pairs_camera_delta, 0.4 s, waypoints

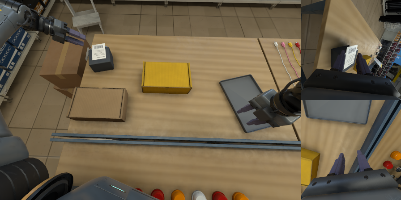R 355 59 431, 0 36 93, 50 81 -31, 40. L -376 -329 646, 75 10 65, 63 -39 -67, 36. Base. Camera 1465, 0 -36 -93

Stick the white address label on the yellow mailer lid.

R: position x=+0 y=+0 z=+0 rotation rx=+0.0 ry=-0.1 rz=+0.0 | L: position x=+42 y=+4 z=+39 rotation rx=-0.1 ry=-0.3 rz=-0.8 | base forward=+0 left=+0 turn_left=+0.0
